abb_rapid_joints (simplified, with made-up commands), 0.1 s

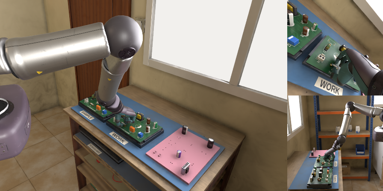R joints 13 77 41 104 32 -39 -65, 520 199 842, 0 1 -100, 95 33 1, 5, tips 17 33 106, 18 61 108, 7 44 70, -10 41 61, -22 41 55. Torso joints 826. Camera 215 -527 1407, 43 78 -45, 89 -46 6
MoveAbsJ [12.9,77.3,40.7,104.4,31.6,-39.1,-65.5], v10, fine, tool0;
g_MoveTo 4.7;
Set_thumb [17.4,33.0,106.3];
Set_index [17.9,61.2,107.6];
Set_middle [6.6,44.1,69.8];
Set_ring [-9.6,40.8,61.2];
Set_little [-21.9,41.0,55.0];
Set_torso [826.5];

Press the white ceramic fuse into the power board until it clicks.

MoveAbsJ [12.9,76.5,40.8,104.9,32.3,-39.0,-65.6], v40, fine, tool0;
g_MoveTo 4.5;
Set_thumb [17.4,33.6,106.3];
Set_index [17.5,61.2,107.5];
Set_middle [6.6,44.1,71.8];
Set_ring [-9.6,40.8,63.2];
Set_little [-20.9,39.0,58.0];
